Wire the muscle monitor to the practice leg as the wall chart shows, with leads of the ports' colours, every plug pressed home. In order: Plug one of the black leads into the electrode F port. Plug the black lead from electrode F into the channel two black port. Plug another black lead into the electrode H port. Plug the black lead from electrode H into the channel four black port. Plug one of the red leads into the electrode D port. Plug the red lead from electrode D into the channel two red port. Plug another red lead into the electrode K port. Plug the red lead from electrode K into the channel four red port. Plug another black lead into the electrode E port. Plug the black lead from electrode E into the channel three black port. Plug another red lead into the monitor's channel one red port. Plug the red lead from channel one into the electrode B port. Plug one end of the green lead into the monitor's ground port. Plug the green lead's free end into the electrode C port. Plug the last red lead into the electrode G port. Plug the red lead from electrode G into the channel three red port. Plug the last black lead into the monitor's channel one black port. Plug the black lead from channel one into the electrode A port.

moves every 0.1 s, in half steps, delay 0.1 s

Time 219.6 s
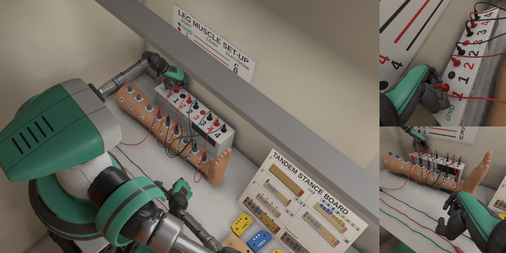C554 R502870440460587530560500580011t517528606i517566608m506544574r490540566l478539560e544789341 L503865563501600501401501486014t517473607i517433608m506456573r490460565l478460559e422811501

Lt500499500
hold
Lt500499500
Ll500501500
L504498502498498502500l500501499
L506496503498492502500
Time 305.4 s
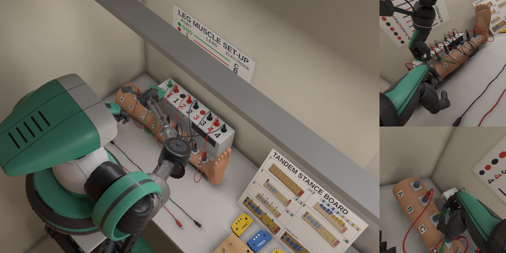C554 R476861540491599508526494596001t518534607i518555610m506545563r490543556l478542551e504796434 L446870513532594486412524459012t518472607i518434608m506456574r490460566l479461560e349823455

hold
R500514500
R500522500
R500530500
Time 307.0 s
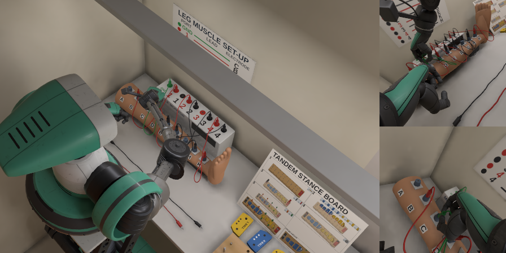C554 R476863540491599509526494596001t517534607i518556609m506545563r490543556l478542551e503797434 L445869513531594487412523458012t518472607i518434608m506456574r490460566l479461560e349823454

L427502505504482517500
L415516506504478520500e479476448
L415532506504478522500e489484445
L425554505504476524500e501494450
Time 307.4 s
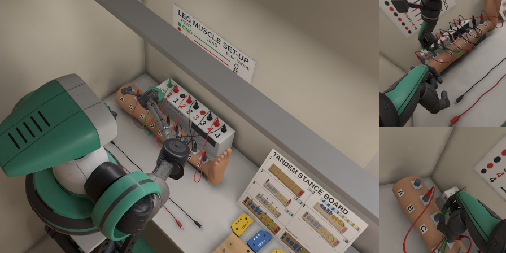C554 R476863540491599509526494596001t517534607i518556609m506545563r490543556l478542551e503797434 L430871514521598493416514447012t518472607i518434608m506456574r490460566l479461560e344818446

L441570506506476525500e512506457
L459582504506478523500e528522463
L474582503504480520500e539530468
L488564501503484514500e539528476
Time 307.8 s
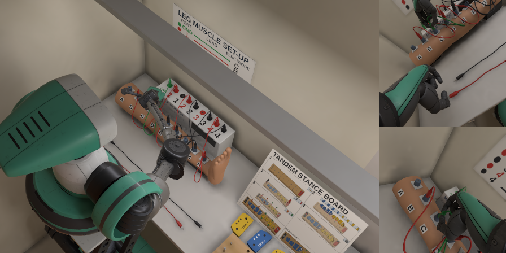C554 R476863540491599509526494596001t517534607i518556609m506545563r490543556l478542551e503797434 L418886515506600498424503435012t518472607i518434608m506456574r490460566l479461560e346819437

L496540502503490510500
L500520500
L500508502
hold
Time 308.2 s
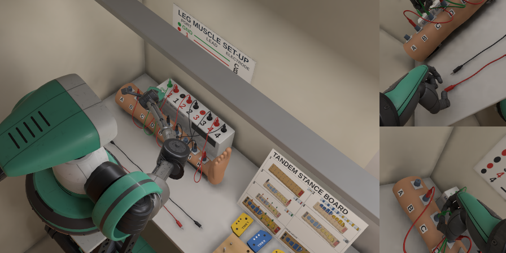C554 R476863540491599509526494596001t517534607i518556609m506545563r490543556l478542551e503797434 L416893515500600500428500430012t518472607i518434608m506456574r490460566l479461560e352823434

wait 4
L500500504
hold
hold
hold
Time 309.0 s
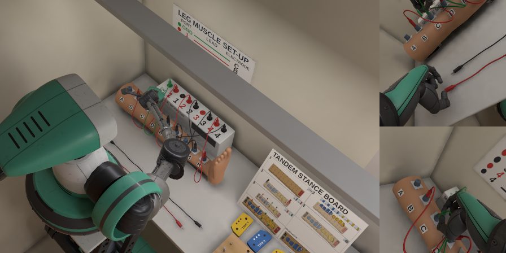C554 R476863540491599509526494596001t517534607i518556609m506545563r490543556l478542551e503797434 L416893516500600500428500430012t518472607i518434608m506456574r490460566l479461560e352823434

Rt503522487i505478484m500500499 L500510504500502500500
Rt502518490i504482488 L498520504500504500500
Rt502515492i504484490 L497528506500506500500
Rt502513493i503486491 L498530504498506500500t500498500i500503500
Rt502512494i503487492 L498524504t500495500i500505500
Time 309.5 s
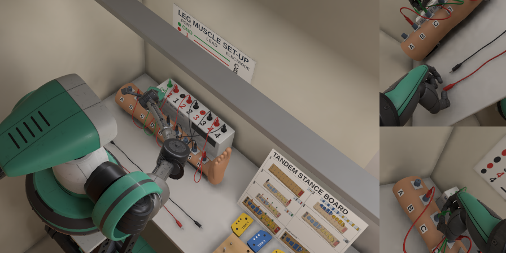C554 R476863540491599509526494596001t517534607i518556609m506545562r490543556l478542551e503797434 L416896516500600500426500432012t518472607i518434608m506456574r490460566l479461560e351823436

Rt501511495i502488493 L500516502
Rt501510496i502489494 Li501505500
Li501505500
Lt500499500i501505500
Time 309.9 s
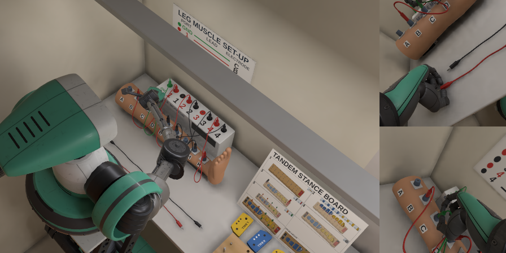C554 R476863540491599509526494596001t518534606i522555609m506545562r490543556l478542551e503797434 L416900516500600500425500433005t518467607i518439608m506456574r490460566l479461560e351824438

Rt502509497i500490495 Lt500498500i500505500
R502508500 Lt500500499i500501499
Rt502508497 Lt500498498i500503498m500500498r500500498l500500498
Ri499491495 L500498500t501495496i501505496m500500497r500500497
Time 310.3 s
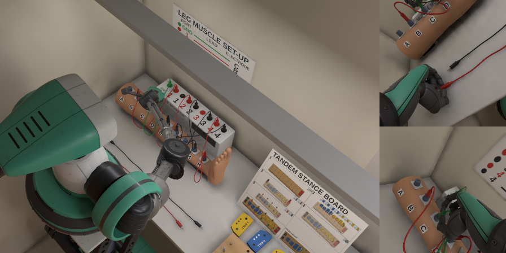C554 R476863540491599509526494596001t517534606i522555609m506545562r490543556l478542551e503797434 L416900516500600500426500433002t517467607i518443609m506456574r490460566l479461560e351824438

Rm500500501 L500494500t501495497m500500497r500500497l501500497
Rt501505498i498495496m500499503r500499502l500499501 L500484502t501495498i501505498m500500497r500500497
R500506500t500499500i497503498m500498507r501497506l501499503 L504472500496500498500m500500497r500500497l501499498
Rt500495501i497510499m500501508r500498508l501497506 L512456499491500491500t500495498i501506497m500500497r500500497l500500498
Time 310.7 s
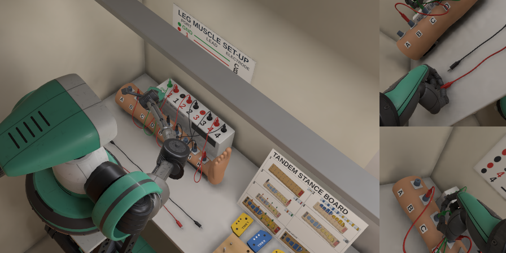C554 R476863540491599509526494596001t517534606i521555609m506545563r490543556l478542551e503797434 L416898516500600500426500433001t518465605i519443607m506456571r490460563l479461557e351823437

R500502502t500493501i498510499m500500509r500499507l501498507 L520442496483500484500t500494498m500500497r500500497l500500498
R500488500i498508500 L535432491478498478500m500500497r500500497l500500498
R498472498t500498500i499503500r500500502l500500502 L550428487474498475500
R497450490502500502500l500500501 L560430484472498473500i501507497m500500497r500499498l500499498e508510521
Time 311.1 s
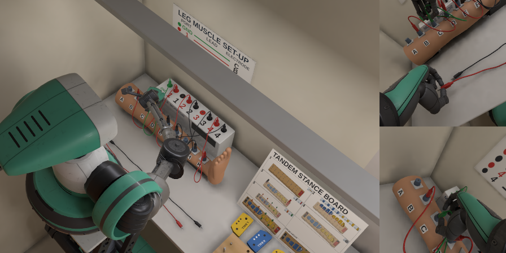C554 R476863540491599508526495596012t517528607i518566607m506544574r490541565l479539558e503797434 L420887515510599490426500433000t518465606i519444608m507456567r490460559l479460554e348821440

R494434477506500505500i500499500e552478485 L564434482472498473500e514516519
R493432453513500511500 L566442480470498473500
R493442425518500518500 L570444479470498473500m500499498r499499499l500499499
R496458401522500524500 L573448477470498473500
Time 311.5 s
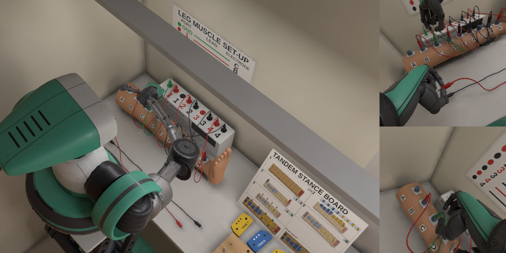C554 R474851536488598513526491596012t517528607i517566608m506544575r490541566l478539559e513794430 L434874511528592471427501432000t518465606i518444608m507456564r490459557l479459552e350823444

R497472387524500526500 L575450475472498473500
R498484379525500529500 L575454473472498473500r500499499
R496492379525500529500e555550367 L575458473472498473500
R491506389525498529500e533552371 L573466471472498473500
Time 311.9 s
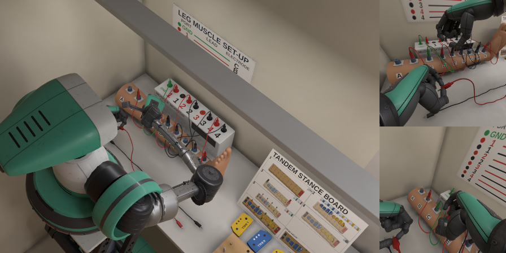C554 R473844515472591529529479593012t517528607i517566608m506544575r490541566l478539559e530802408 L449863505544578455428500430001t518465606i518444608m507455562r490458557l478458551e355828447

R485520404524498526500e510554378 L569474473474498475500
R484526434518498520500 L554484477482498482500
R486524462511500513500 L536490485487498487500
R489516485505500507500 L517498494
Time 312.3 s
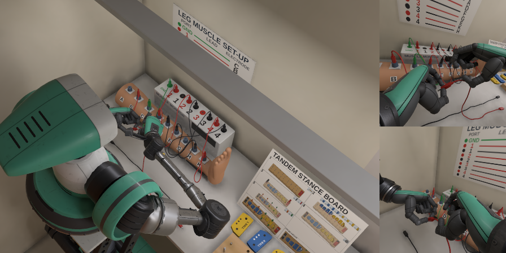C554 R471847496457579543533469589012t517528607i517566608m506544575r490541566l478539559e533812385 L464857499556561443429500430001t518465606i518444608m507455562r490458556l478458551e363833448

Rt500501499 L504500498
hold
hold
hold
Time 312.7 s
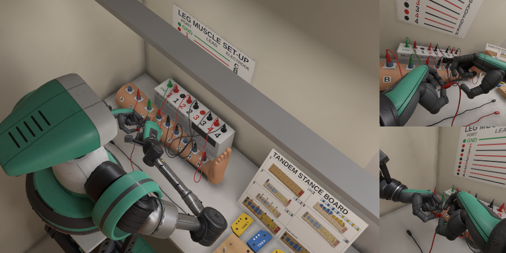C554 R469848495455577545534468588011t517529606i517566608m506544575r490541566l478539559e532815381 L466856498558557442429500429001t517465606i518444608m507455562r490458556l478458551e364833447

Rt501499501
hold
L500500498
hold
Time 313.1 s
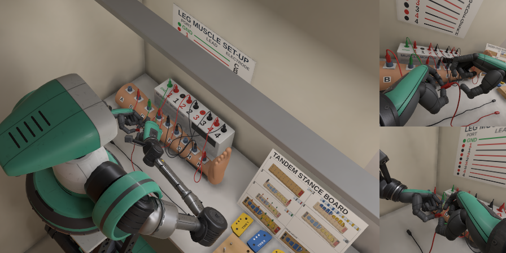C554 R469849495455577545534468589011t518529606i517566608m506544575r490541566l478539559e532815382 L466856498558557442429500429001t517465606i518444608m507455562r490458556l478458551e364833447

hold
R500500500
hold
Rt499499500
R498502502500502500500 Lt501493497i502509494r500499500
R497506506500506502500t499499501 Lt501492497
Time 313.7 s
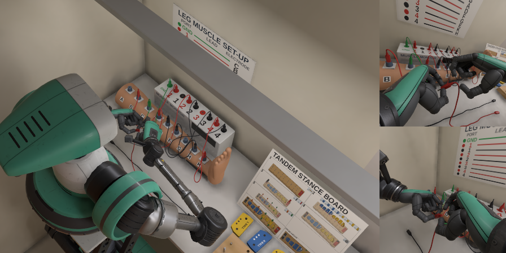C554 R469849495455577545534468588012t517528606i517566608m506544575r490541566l478539559e532815382 L466856498558557442429500429001t517465606i518444608m507455562r490458556l478458551e364833447

R495512510502510502500 Li502510494
R491520513502512502500t500500501
R488524515500510502500
R487522515t501500500
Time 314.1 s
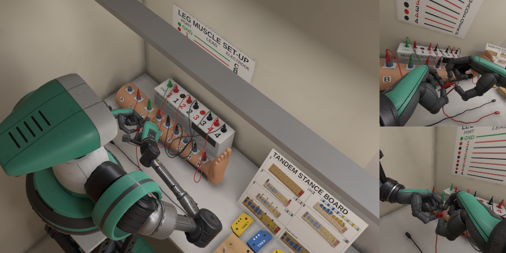C554 R468851497457576548540468586012t517528607i517566608m506544575r490541566l478539559e528819382 L466857498558557442429500429001t517465606i518444608m507455562r490457556l478458551e364833447

R489518511t501505499i501495500
R493514507
R495508506i500495500
Rt500502500i500495500
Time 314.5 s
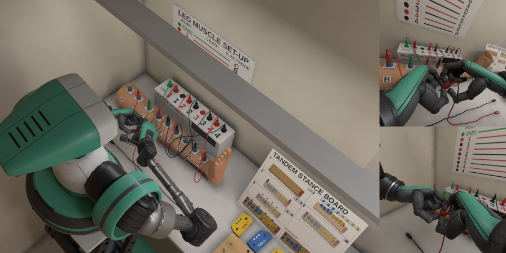C554 R466855499457576549541469586006t518532606i518561608m506544575r490541566l478539559e525822384 L466856498558557442429500429001t518466607i519444608m507455562r490457556l478458551e364833447

Ri500496500
Rt500497500i501495500
Ri501495500 L500498500t500496498i501505497
R500500500i500495500 L500496500t500499500i500501500
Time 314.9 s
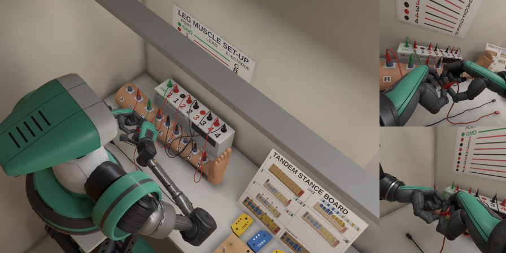C554 R466855499457576549541468585004t517531606i519557608m506544575r490541566l478539559e524822384 L466857498558557442429500429001t518466607i519445608m507455562r490457556l478458551e364833447

Ri500495500 Lt500501500i500499500
Rt500502500i500499499 L500496500t500502500i500498500
Rt501505498i501497497m500500498r500500499l501501499 L495492506t500503500i500497499
Rt501508497i501494496m500500497r500500497l501500497 L487486513t500503500i499496500
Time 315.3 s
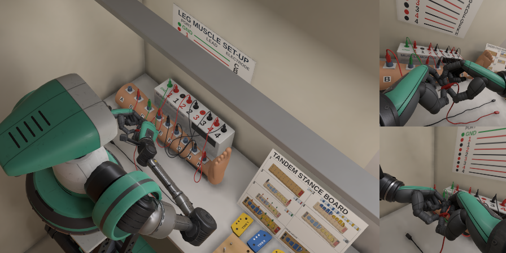C554 R466855499457576549541468585004t517530606i519554608m507544574r490541566l478539559e524822384 L466856498558557442429500429003t517467607i518443609m507455562r490457556l478458551e364833447

Ri501493496m500500497l501500497 L480480520t500506500i499490499m500501504r500501502l500501501
Rt500508497i502491496m500500497r500500497l501500497 L478480522t500503500i499491499m500501506r500502506l501503503
R500498500t500508496i502490495m500500497r500500497l501500498 L482484518i499495499m500500506r500501505l501502505
Rm500500497l500500498 L491492509i500500499m500500506r500501503
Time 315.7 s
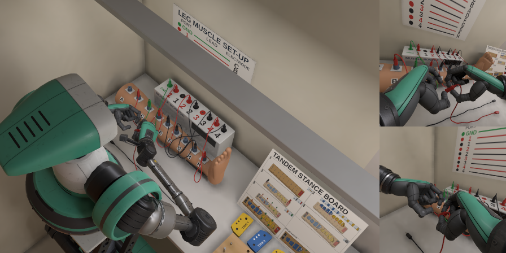C554 R466855499457576549541469586001t518533606i519555608m507544570r490541562l479539556e524822384 L462852502558557442429500429013t517472607i517433608m507456567r490459560l479461554e362833449

Rm500500497r500500497l500500498 Li500501500m500500506r500500502l500500502
Li500501500r500500502l500500502
Rm500500497r500501497l500501498 Lr500500502
R504496500500500498500t501511494i503486492m500500497 L500498500r500500502l500500502
